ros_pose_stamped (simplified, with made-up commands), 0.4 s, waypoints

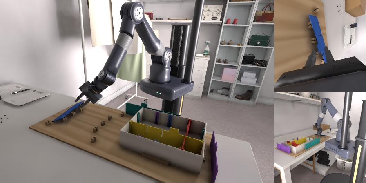R 595 -127 76, 39 -59 -71, 37 -60 71, 30. Base. Camera 955 624 452, -68 -64 -36, -69 72 4
pose: {position: {x: 0.5955, y: -0.1268, z: 0.0761}, orientation: {x: 0.888, y: 0.254, z: 0.114, w: 0.367}}
gripper: {position: 0.0303}
base: {forward: 0.0000, left: 0.0000, turn_left: 0.000}

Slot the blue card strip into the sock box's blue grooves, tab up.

pose: {position: {x: 0.6060, y: -0.1459, z: 0.0568}, orientation: {x: 0.886, y: 0.259, z: 0.111, w: 0.367}}
base: {forward: -0.0001, left: -0.0001, turn_left: 0.000}
